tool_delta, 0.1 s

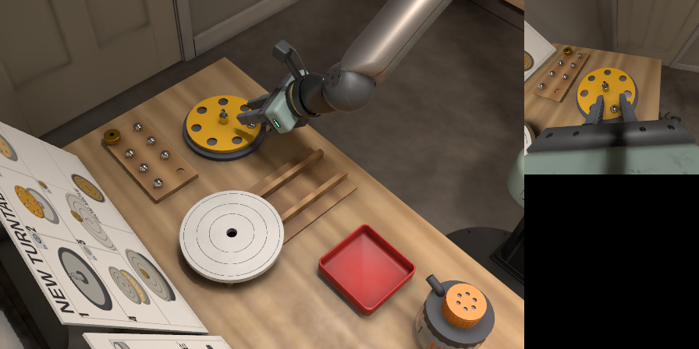R -24 740 702, -68 63 37, 48 0 88, 27. Base. Camera 1622, 0 80 60, 100 0 0

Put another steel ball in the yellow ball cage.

R529473503500501500500 B500500500
